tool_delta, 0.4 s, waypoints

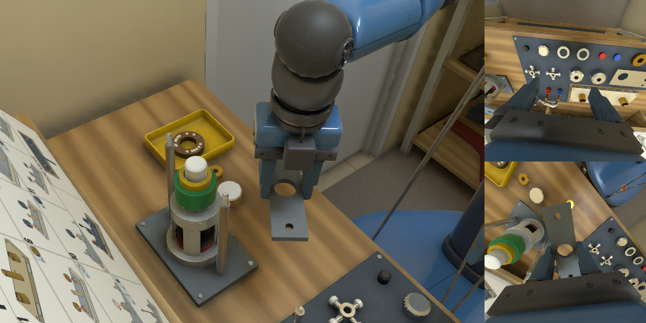R 91 531 452, 0 100 0, 100 0 2, 43. L 337 518 306, -23 96 -15, 54 0 -84, 94. Base. Camera 703, 5 73 68, 100 -6 0

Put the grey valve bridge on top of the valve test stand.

R509429442500500450488 L500500500 B500500500
